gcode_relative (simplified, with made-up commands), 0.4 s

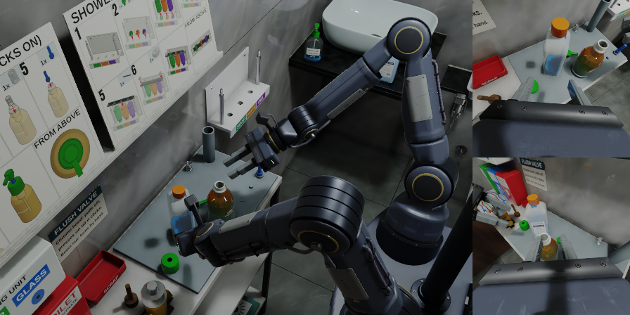R 529 -43 184, 61 61 -50, 71 -70 0, 36. L 520 161 149, 57 -42 -71, -59 -81 1, 70. Base. Camera 101 729 1098, 33 -63 -70, -88 -48 1

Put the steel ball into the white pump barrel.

T1 G91 G1 X23.0 Y-36.0 Z-38.0 A-4.8 B4.5 C3.3 S32.9
T2 G91 G1 X0.1 Y-0.3 Z0.0 A0.0 B0.0 C0.0 S70.6
